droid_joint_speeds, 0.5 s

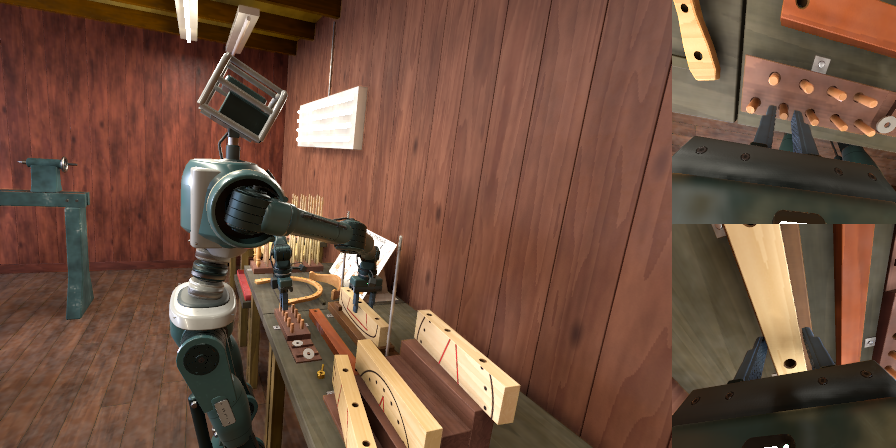R joints 76 -11 -112 42 -85 67 -36, 510 66 102, -2 0 -100, -100 -1 2, 50. L joints 69 55 -125 130 -144 62 -86, 250 214 68, 9 -1 -100, 1 -100 1, 22. Torso joints 473. Base. Camera -55 -1059 653, 35 92 -19, 94 -34 8

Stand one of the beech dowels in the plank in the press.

[0.00, 0.00, 0.00, 0.00, 0.00, 0.00, 0.00, 0.54, -0.08, -0.05, 0.00, -0.10, -0.06, -0.06, 0.02, 0.80, 0.000, 0.000, 0.000, 0.000]
